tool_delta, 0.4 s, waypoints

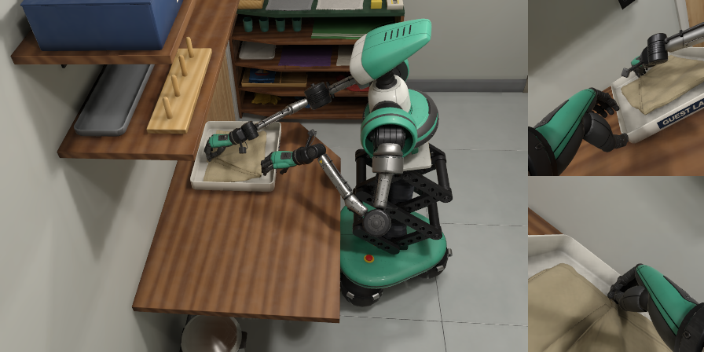R -340 1527 1622, -44 90 0, -90 -44 1, 0, tips 15 58 118, 23 48 123, 5 46 124, -13 47 122, -28 49 109. L -66 1442 1450, -33 93 18, 93 35 -12, 48, tips 15 -15 125, 21 -79 126, 4 -78 125, -13 -79 121, -28 -81 110. Base. Camera 1552, -5 71 70, 100 7 0

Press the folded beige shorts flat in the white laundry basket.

R499498503t503513492i497490495m500494497l500500500 L500500500500500500501t500500500l500500500 B500500500
